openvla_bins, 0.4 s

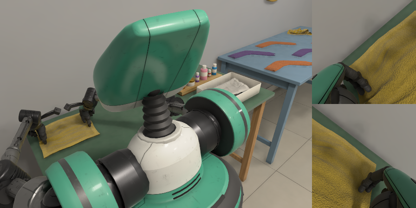R -353 94 1160, 4 85 53, -57 -42 71, 37, tips 15 23 125, 24 70 126, 7 81 126, -10 40 66, -21 39 60. L -529 164 1060, 4 85 53, 57 42 -71, 25, tips 15 -23 125, 24 -62 127, 7 -64 125, -10 -40 66, -21 -39 60. Base. Camera 694, -4 -85 -53

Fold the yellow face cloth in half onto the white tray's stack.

128 128 128 128 128 128 0 131 153 117 126 113 124 127 113 124 128 127 125 129 128 125 128 128 128 128 128 128 10 128 123 128 129 128 128 128 133 128 128 128 128 128 128 128 128 128 128
